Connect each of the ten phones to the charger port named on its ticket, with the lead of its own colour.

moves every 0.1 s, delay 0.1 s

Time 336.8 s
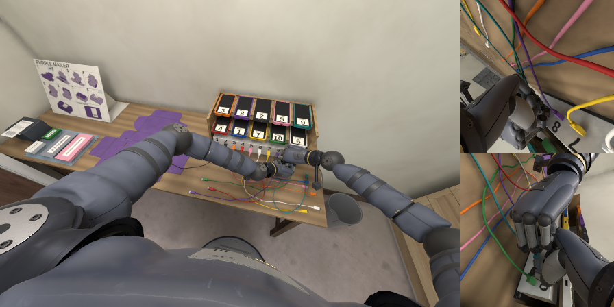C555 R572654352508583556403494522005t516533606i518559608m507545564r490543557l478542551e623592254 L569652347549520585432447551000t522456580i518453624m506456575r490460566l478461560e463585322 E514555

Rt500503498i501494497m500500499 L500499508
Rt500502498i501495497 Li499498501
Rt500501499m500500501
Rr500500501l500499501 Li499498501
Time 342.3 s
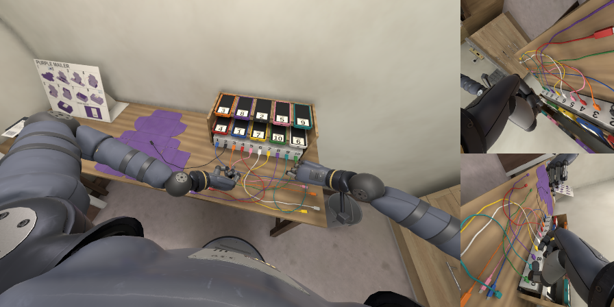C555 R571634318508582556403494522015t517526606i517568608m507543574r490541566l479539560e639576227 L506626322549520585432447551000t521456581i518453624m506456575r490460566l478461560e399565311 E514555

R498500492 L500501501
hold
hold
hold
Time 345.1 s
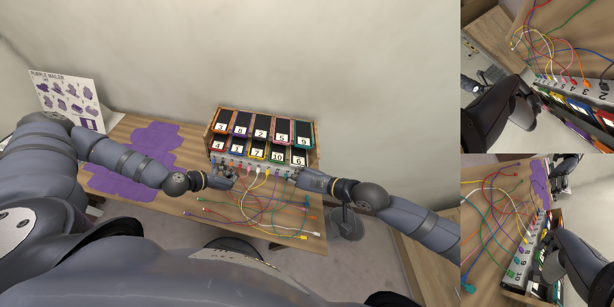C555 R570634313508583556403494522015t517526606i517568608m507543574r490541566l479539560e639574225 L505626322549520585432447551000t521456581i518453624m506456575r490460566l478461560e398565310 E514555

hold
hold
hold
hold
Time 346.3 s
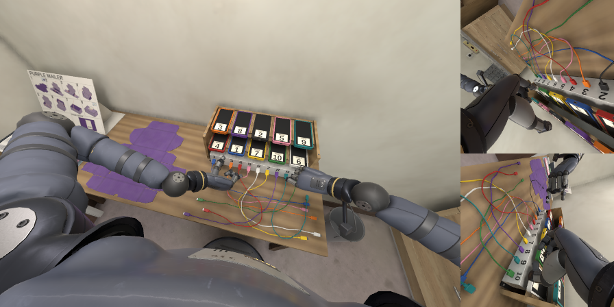C555 R570634313507583556403494522015t517526606i517568608m507543574r490541566l479539560e639574224 L505626322549520585432447551062t516505625i515400626m506456575r490460566l478461560e398564310 E514555

hold
Lt500501500
Lt500501500
hold
L500500500500499500500
L499501499498497500500
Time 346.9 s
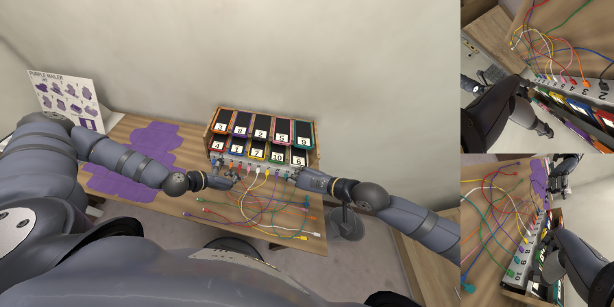C555 R570634313507583556403494522015t517526606i517568608m507543574r490541566l479539560e639574224 L505626322549520585432447551071t515512623i515397625m506456575r490460566l479461560e398564310 E514555

L498503497496493500500
L497505495495489501500
L496507494493486501500
L495507493492484500500
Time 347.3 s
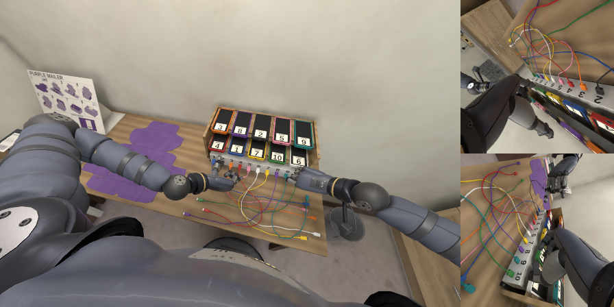C555 R570634313508583556403494522015t517526606i517568608m507543574r490541566l479539560e639574224 L504627321542523588429449548071t515512623i515397625m506456575r490460566l479461560e400567311 E514555

L494507493491482500500
L495507493491482500500
L495508493491483499500e514515504
L495508493491483499500
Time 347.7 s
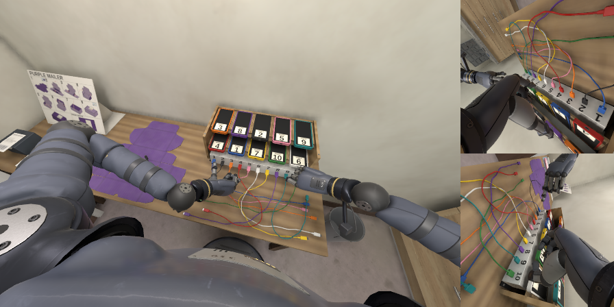C555 R570634313508583556403494522015t517526606i517568608m507543574r490541566l479539560e639574224 L501630319520535592419454536071t515512623i515397625m506456575r490460566l479461560e405574312 E514555

L495507493491483499500
L494507493491483498500
L494507494491483497500
L494506494491483497500
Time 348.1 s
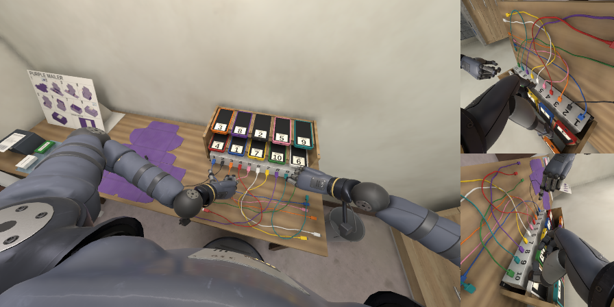C555 R570634313508583556403494522015t517526606i517568608m507543574r490541566l479539560e639574224 L498635315496548588410460518071t515512623i515397625m506456575r490460566l479461560e410580312 E514555

L494506493491483497500
L495506493491483496500
L495506493492483495500
L494506494492483495500e503510496
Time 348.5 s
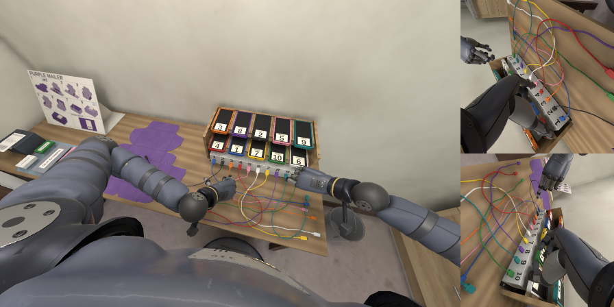C555 R570634313508583556403494522015t517526606i517568608m507543574r490541566l479539560e639574224 L495638312478560577406466500071t515512623i515397625m506456575r490460566l479461560e412587310 E514555

L493505493492484495500
L494504494492484495500
L494505493492484494500
L494505493492483493500
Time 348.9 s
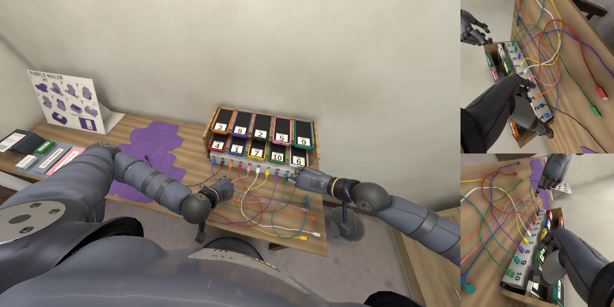C555 R570634313507583556403494522015t517526606i517568608m507543574r490541566l479539560e639574224 L492640309467569564406472483071t515512623i515397625m506456575r490460566l479461560e413591308 E514555

L493505493492483493500
L493504493493484492500
L493504493494484492500
L493505493494484492500e493503491
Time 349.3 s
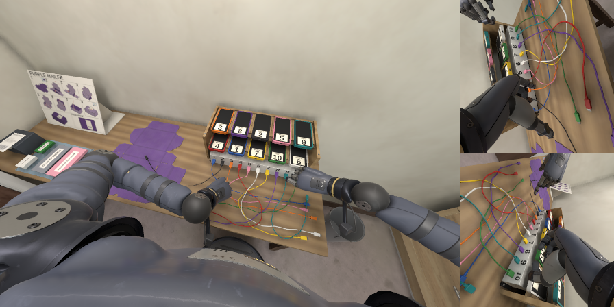C555 R570634313507583556403494522015t517526606i517568608m507543574r490541566l479539560e639574224 L489643305461581544411479460071t515512623i515397625m506456575r490460566l479461560e411594303 E514555

L494505493494484491500e492502491
L494506493494484491500
L493507493495484491500
L492507493495484490500
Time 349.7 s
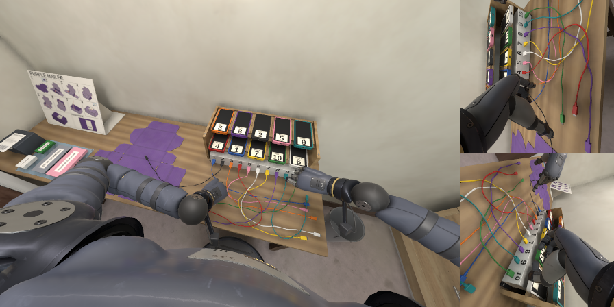C555 R570634313508583556403494522015t517526606i517568608m507543574r490541566l479539560e639574224 L486645302463588530419485444071t515512623i515397625m506456575r490460566l479461560e407596299 E514555

L493508492496485489500
L493509492496485489500
L493511492497484489500
L492513492498484489500
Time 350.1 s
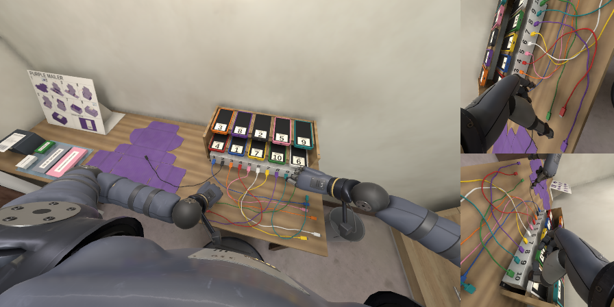C555 R570634313507583556403494522015t517526606i517568608m507543574r490541566l479539560e639574224 L483649297473595514434493425071t515512623i515397625m506456575r490460566l479461560e401597292 E514555

L492514491498485489500
L492516490499485489500e489501484
L492519490499485489500
L493519491500486489500
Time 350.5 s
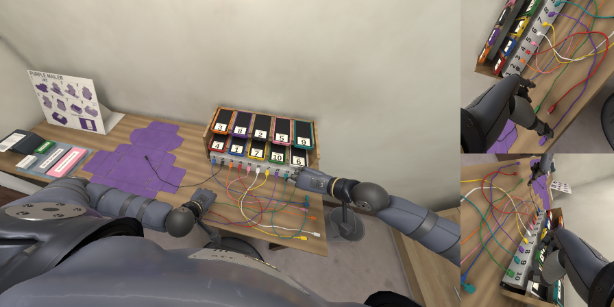C555 R570634313507583556403494522015t517526606i517568608m507543574r490541566l479539560e639574224 L481654294485599508450499413071t515512623i515397625m506456575r490460566l479461560e396598284 E514555

L494517492501487490500
L495513494501490492500
L497509496500493495500
L498504498
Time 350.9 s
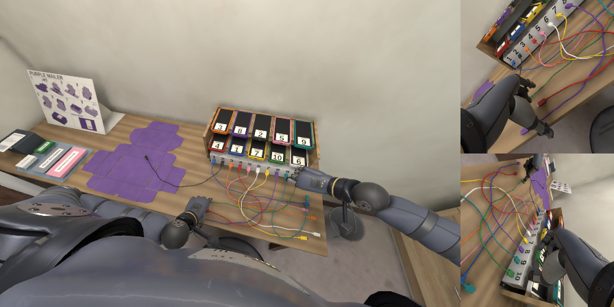C555 R570634313507583556403494522015t517526606i517568608m507543574r490541566l479539560e639574224 L479662290500600507470506405071t515512623i515397625m506456575r490460566l479461560e393598278 E514555

hold
L500500500
hold
hold
hold
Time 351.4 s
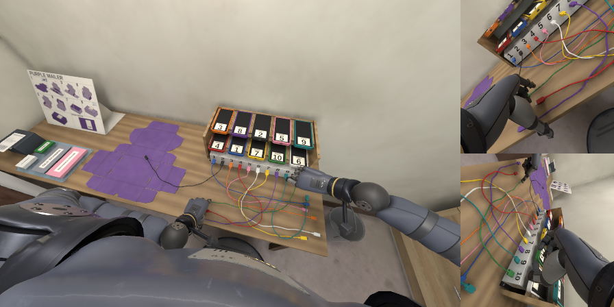C555 R570634313508583556403494522015t517526606i517568608m507543574r490541566l479539560e639574224 L478664289502600506473507404071t515512623i515397625m506456575r490460566l479461560e393599277 E514555

hold
R498499500501499500500
R494498501502498501500
R488496501503496503500
R483493501505494504500
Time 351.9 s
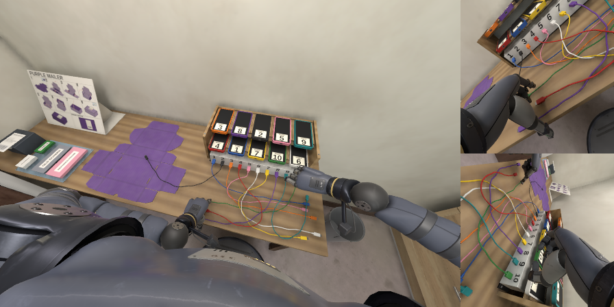C555 R568633313505582558402492520015t517526606i517568608m507543574r490541566l479539560e639574224 L478664289502600506473507404071t515512623i515397625m506456575r490460566l479461560e392599277 E514555

R479491502507493505500
R475488503509492507500
R472484504511492508500
R470481505512492508500e496510507
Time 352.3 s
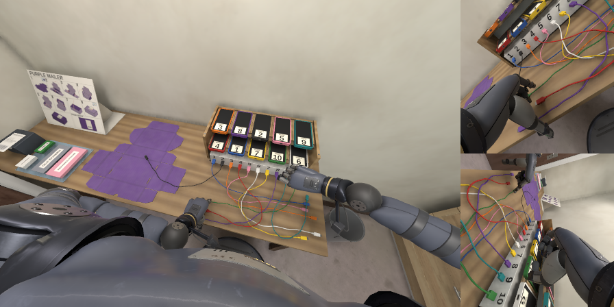C555 R558628314492575566402482508015t517526606i517568608m507543574r490541566l479539560e638576226 L478664289502600506473507404071t515512623i515397625m506456575r490460566l479461560e393599277 E514555

R469478506514492509500e495512507
R470475507517494510500
R472473509518497510500
R474471510519499509500
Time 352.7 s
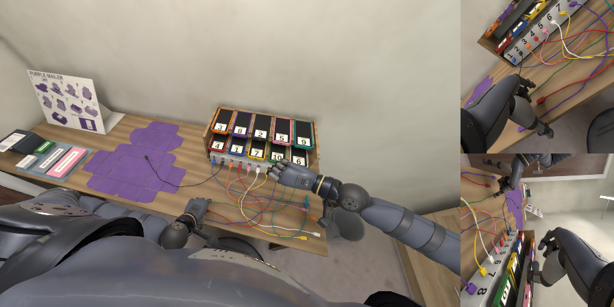C555 R544618317476556579405469493015t517526606i517568608m507543574r490541566l479539560e637580229 L478664289502600506473507404071t515512623i515397625m506456575r490460566l479461560e393599277 E514555

R478471511519502508500e492514511
R483472513518505507500
R488474514517509505500
R492477514515512503500e491513512
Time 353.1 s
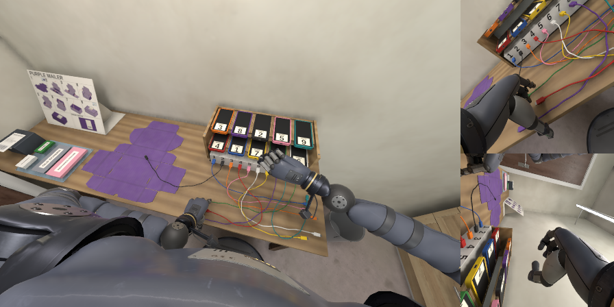C555 R536605323475531592409461488015t517526606i517568608m507543574r490541566l479539560e634585234 L478664289502600506473507404071t515512623i515397625m506456575r490460566l479461560e393599277 E514555

R497484514512514500500e490514511
R500490514510515498500e489514511
R502496513507516495500e489514511
R504502511503516491500e489513511
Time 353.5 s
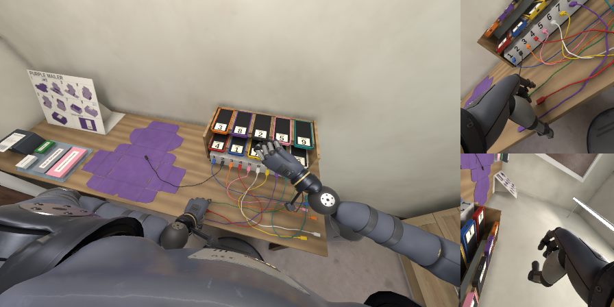C555 R536598329495515599407462501015t517526606i517568608m507543574r490541566l479539560e629591239 L478664289502600506473507404071t515512623i515397625m506456575r490460566l479461560e393599277 E514555

R504509508499515488500e489512511
R503514505497514486500e489511511
R503517501495512484500e489510511
R502519498493509483500e489509510
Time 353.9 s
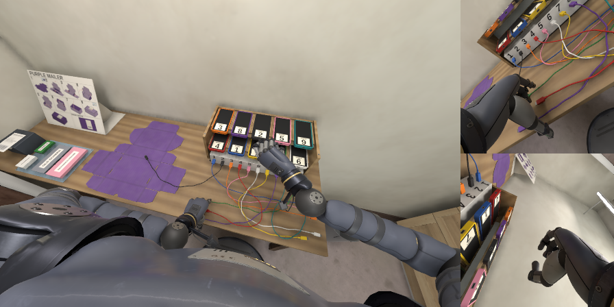C555 R538603333519515597405479522015t517526606i517568608m507543574r490541566l479539560e624596244 L478664289502600506473507404071t515512623i515397625m506456575r490460566l479461560e393599277 E514555

R499521496491506482500e489508510
R498521493490504481500e489508510
R497521491490502482500e490507509
R496519490490500483500e491506508
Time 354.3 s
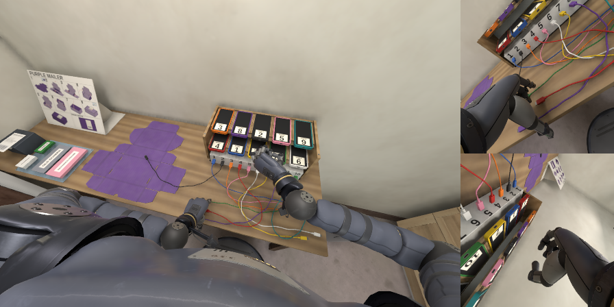C555 R538612330532520593405508530015t517526606i517568608m507543574r490541566l479539560e620600248 L478664289502600506473507404071t515512623i515397625m506456575r490460566l479461560e393599277 E514555

R496517490491498484500e492505507
R496515490492497486500e493504506
R496512491493497489500e494504505
R497509493494498491500e495503504
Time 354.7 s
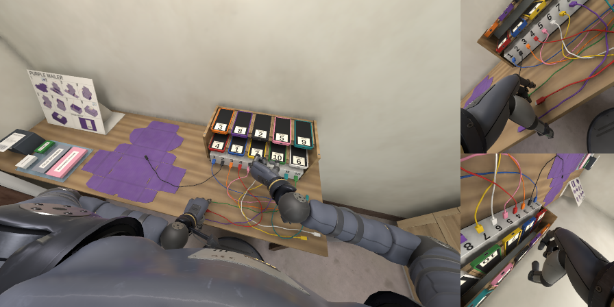C555 R537618326534524591408531526015t517526606i517568608m507543574r490541566l479539560e617602251 L478664289502600506473507404071t515512623i515397625m506456575r490460566l479461560e393599277 E514555

R498507494495498493500e496502503
R499505496497498496500
R499502498499499498500
hold
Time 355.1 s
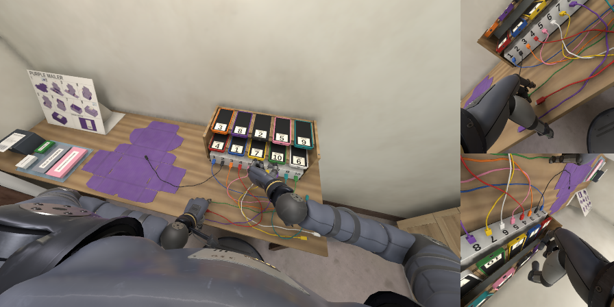C555 R536622324533526591412542520015t517526606i517568608m507543574r490541566l479539560e615603252 L478664289502600506473507404071t515512623i515397625m506456575r490460566l479461560e393599277 E514555

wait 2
Ri500499500
R501500500t501504500i501495500
hold
Rt500504500i500496500
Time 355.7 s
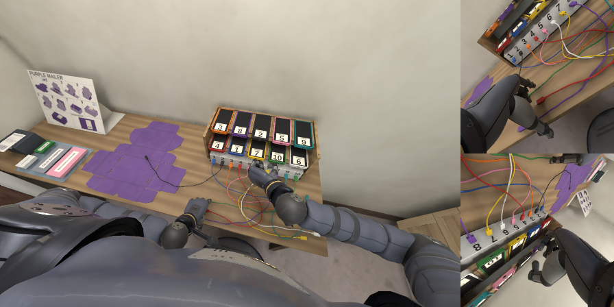C555 R536622324533526591412542520012t517528606i518565608m507543574r490541566l479539560e615603252 L478664289502600506473507404071t515512623i515397625m506456575r490460566l479461560e393599277 E514555

Ri500498500
Rt500502500
Rt500498500i500498500
Rt501501499i501496499m500500499r500500499l500501498
Ri500498499m500501500r500499500l500501500
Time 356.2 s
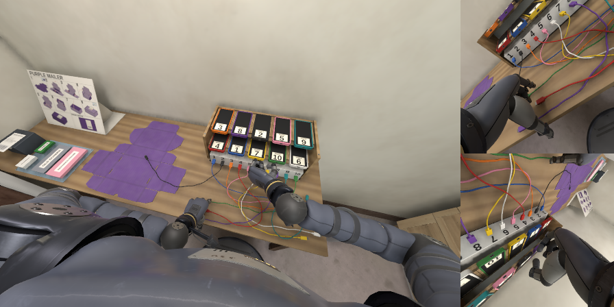C555 R536622324533526591412542520007t517531606i518563608m507543574r490541566l479539560e615603252 L478664289502600506473507404071t515512623i515397625m506456575r490460566l479461560e393599277 E514555

Rt500501500i500501500
Rt499500501r500500501l500500501
Lt500497501i500501500
L501502503500501499500t500486502i500509501
L503506508501502499500t500484501i500512501
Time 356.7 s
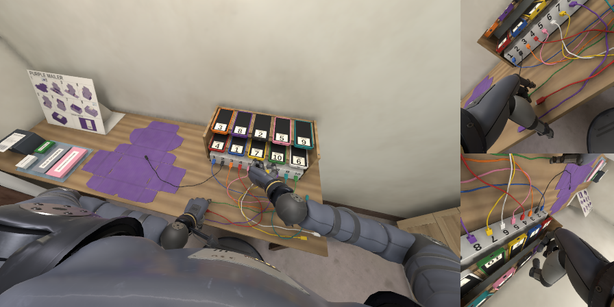C555 R536622324533526590412542520006t517531606i518562608m507544574r490540566l478539560e615603252 L478664289502600506473507404070t515512623i515398625m506456575r490460566l479461560e393599277 E514555

L503510510501503500500i500507499
L503514509500503500500t500493495
L502513505t500491488i499506488
L499515504t502485483i500511482
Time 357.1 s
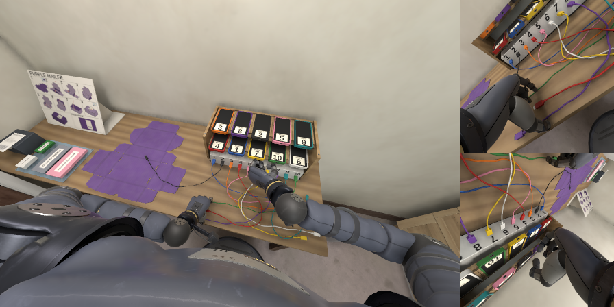C555 R536622324533526591412542520007t517531607i518562608m507544574r490540566l478539560e615603252 L480667293503600506469507405051t514499623i515410626m506456575r490460566l479461560e393599278 E514555

R500501502499500500500 L500516506t503484486i501510484
L500511503t502487493i502510493
L500506500t501490499i501510499
R500499499 Lt502491500i501506500
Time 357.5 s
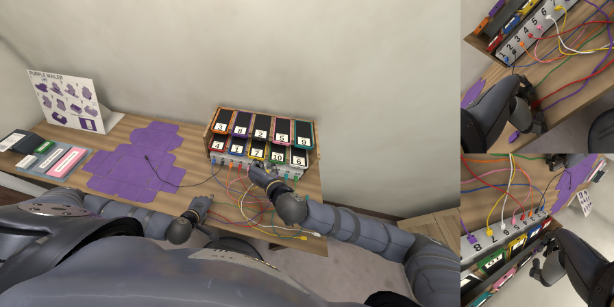C555 R536622324533527590412542520007t517531607i518562608m507544574r490540566l478539560e615603252 L480671293503600506469506405027t516482606i516424608m506456575r490460566l479461560e394600278 E514555

Lt501497500i500501499m500500499r500500499l500500499
Lt501495499i500503498m500500497r500500497l501500498
L500504502501500500500t501494499i501506498l501500497
Lt501493499m500500497r500500497l501499497
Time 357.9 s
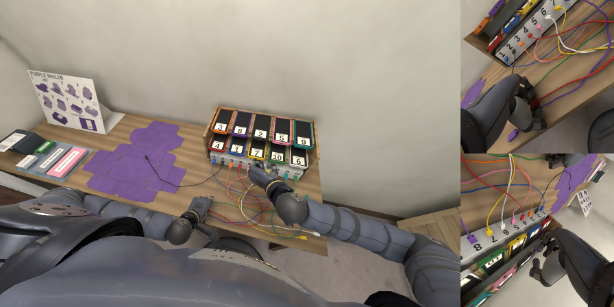C555 R536622324533527590412542520007t517531607i518562608m507544574r490540566l478539560e615603252 L480671293503600506469507405018t516476605i517431607m506456573r490460565l479461559e394600278 E514555

L499502500t501498501i500501500m500500497r500500497
Lt501498501i500500501m500500497r500500497l501499498
Li500501500m500500497r500500497l500500498
Lt501498501i500502500m500500497r500500497l500500498
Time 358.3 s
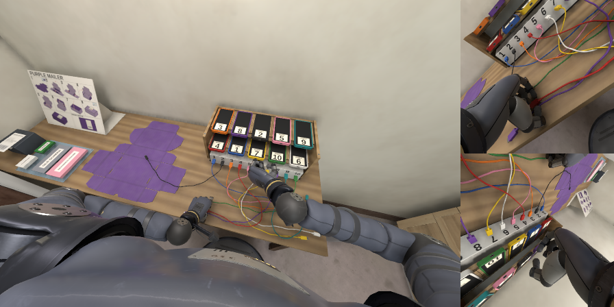C555 R536622324533527590412542520007t517531607i518562608m507544574r490540566l478539560e615603252 L480672294503600507469507405011t517471604i518435606m506456570r490460562l479460556e394600278 E514555

Lt501498501i500502500m500500497r500499498l500499498
Lt501498501i500502500m500500497
Lt501497501i500502500m500499498r500499499l500499499
Li500502500r500499499
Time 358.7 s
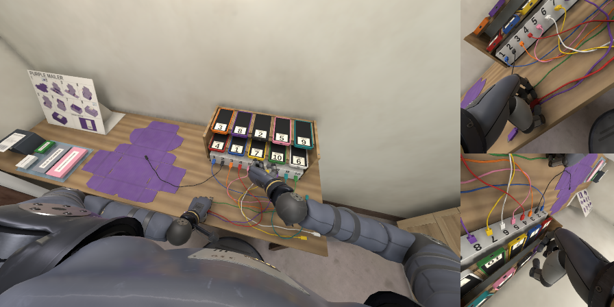C555 R536622324533527590412542520007t517531607i518562608m507544574r490540566l478539560e615603252 L480672293503600507469507405007t517469604i518437606m506456565r490459559l479459553e394600278 E514555

Li500502500r500499499
Lt500498501i500502500
Lt500498501i500502500
Lt500498501i500502500
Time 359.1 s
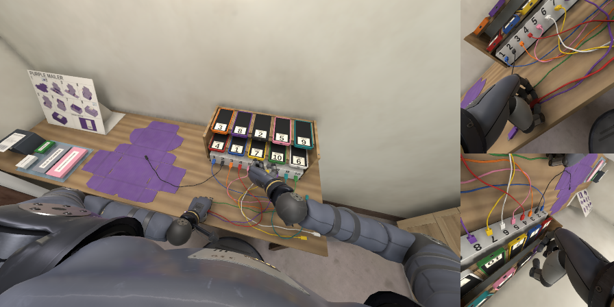C555 R536622324533527590412542520007t517531607i518562608m507544574r490540566l478539560e615603252 L480672293503600507469507405004t517467604i518439606m506455564r490458558l478459552e394600278 E514555

Lt500498500
Lt501497500i501502499
hold
hold
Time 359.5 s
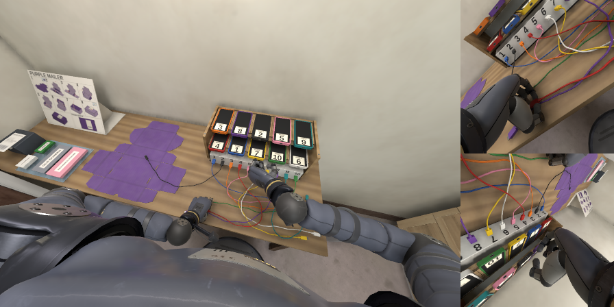C555 R536622324533527590412542520007t517531607i518562608m507544574r490540566l478539560e615603252 L480672293503600507469508405002t517465604i518440607m506455564r490458558l478459552e394600278 E514555

hold
hold
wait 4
L500499501e501499504
L500495501
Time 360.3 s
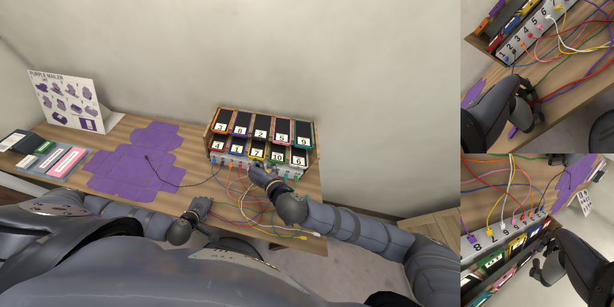C555 R536622324533527590412542520007t517531607i518562608m507544574r490540566l478539560e615603252 L480672293503600507469508405002t518465604i519440607m506455564r490458558l478459552e394600278 E514555

L500491500i500503500
L500490500
L500489500t500497499i500503499
L500490500
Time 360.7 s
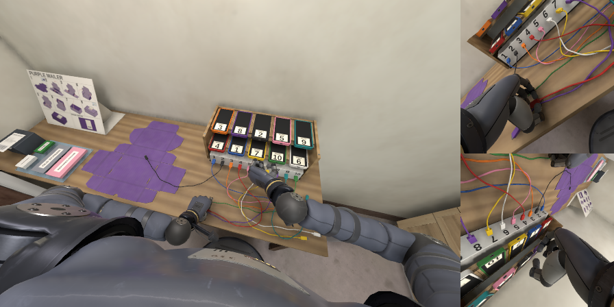C555 R536622324534527590412542520007t517531607i518562608m507544574r490540566l478539560e615603252 L480669293503600507469507405002t518465606i519441607m506455564r490458558l478459552e394599278 E514555

L500493500t500496499i500503499
hold
hold
L500503500
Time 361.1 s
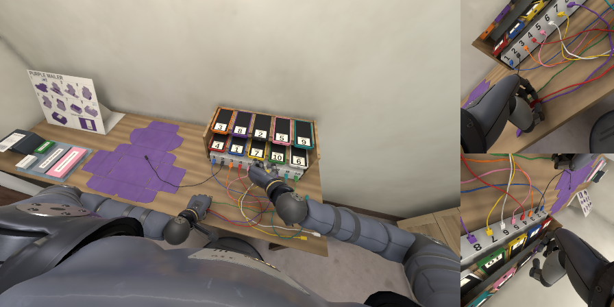C555 R536622324533527590412542520007t517531607i518562608m507544574r490540566l478539560e615603252 L480666293503600507469508405002t518465606i518441608m506455564r490458558l478459552e393598279 E514555

L500507500i501504498
L500509499
L500509500
L500509500
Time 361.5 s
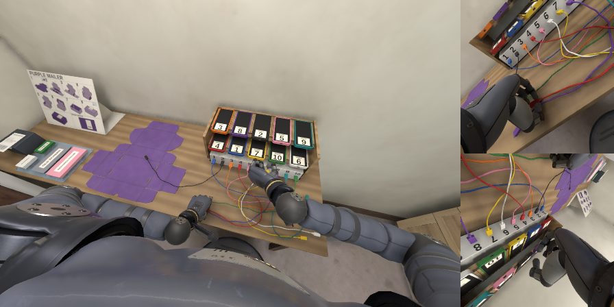C555 R536622324533527590412542520007t517531607i518562608m507544574r490540566l478539560e615603252 L480668293503600507469508405002t518465606i518441608m506455564r490458558l478459552e393599278 E514555

L500508500
hold
hold
L500501500
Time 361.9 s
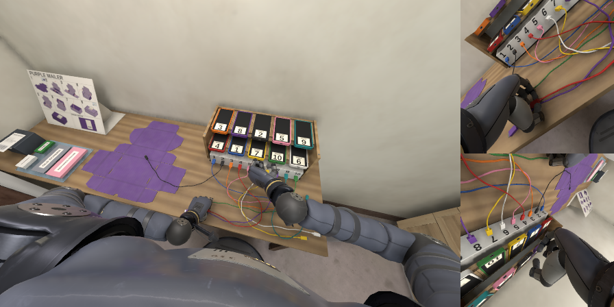C555 R536622324533527590412542520007t517531607i518562608m507544574r490540566l478539560e615603252 L480671294503600507469508405002t518465606i519441608m506455564r490458558l478459552e394600278 E514555

hold
hold
Lt500499499i500501499m500501502r500500502l501500501
Lt500503501i499497500m500501507r500502503l501502503
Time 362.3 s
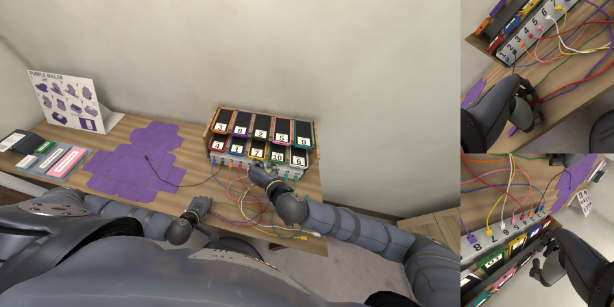C555 R536622324533527590412542520007t517531607i518562608m507544574r490540566l478539560e615603252 L480671294503600507469508405001t518465606i519441608m506455564r490458558l478459552e394600278 E514555

Lt500506501i499495500m500501509r500500505l501502506
Lt500506501i499495500m500500506r500501503
Lt500506501r500500502
Li500499500m500500502r500500502l500500502
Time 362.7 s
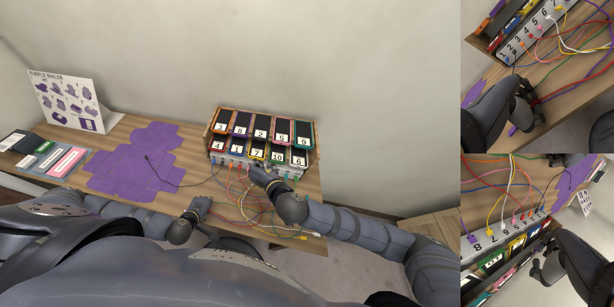C555 R536622324533527590412542520007t517531607i518562608m507544574r490540566l478539560e615603252 L480671294503600507469508405006t518468606i518437608m506457572r490459562l479461557e394600278 E514555

Lt500503501r500500502
Lr500500502
Lt500502501
Lr500500501
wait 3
R493502502 L500495499
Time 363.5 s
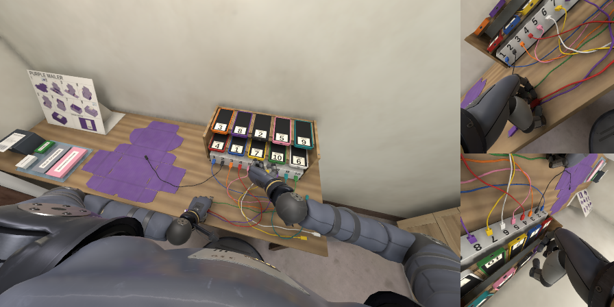C555 R536622324533527590412542520007t517531607i518562608m507544574r490540566l478539560e615603252 L480671294503600507469507405011t518471606i518435608m506457575r490459566l479461560e394600278 E514555

R486504503 L500489499
R476506505 L498484497t500499500
R468508507 L497483493e495494501
R462509509 L496487490
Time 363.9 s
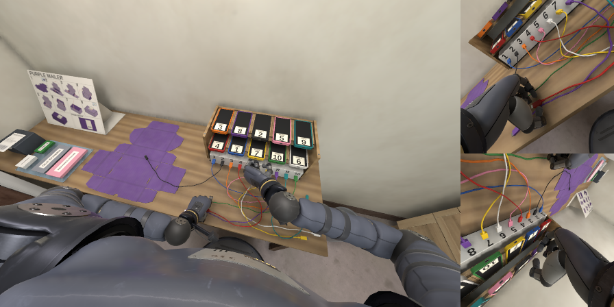C555 R531623325534527590412542520007t517531607i518562608m507544574r490540566l478539560e610606255 L479667293503600507469507405012t517473607i518435608m506457575r490459566l479461560e393599278 E514555

R460510510 L497492490
R462509509 L498496493
R468508507
R476506505
